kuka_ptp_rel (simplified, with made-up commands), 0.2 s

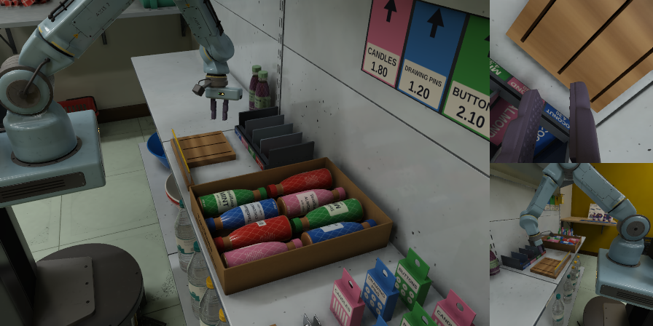R joints 0 46 17 106 -47 53 -27, 526 60 116, -14 -22 -96, -80 60 -2, 24. Torso joints 434. Camera 232 -980 641, 29 79 -54, 94 -35 -1

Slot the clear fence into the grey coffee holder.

PTP_REL {A1 -2.52, A2 -3.22, A3 -1.04, A4 7.84, A5 -5.20, A6 -2.81, A7 -1.91}
